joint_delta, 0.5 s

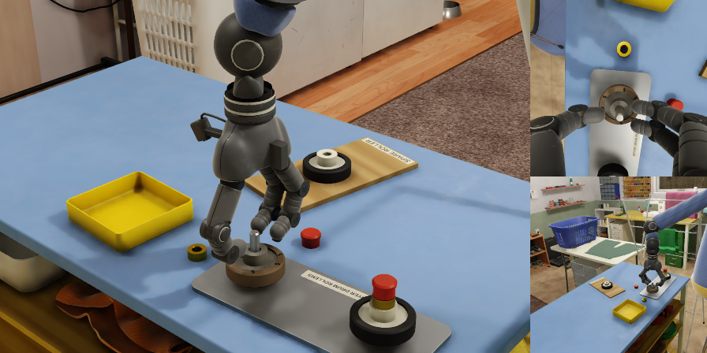R joints 63 52 -95 103 -67 -22 127, 631 -325 61, 0 0 -100, 98 18 0, 37, tips 0 -31 158, 15 28 160, -15 29 160. Torso joints 930. Base. Camera 21 -1044 654, 58 66 -47, 74 -67 -2

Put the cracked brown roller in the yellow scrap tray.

R488496499488514494489485t500507500i500491500m500491500 B500500500
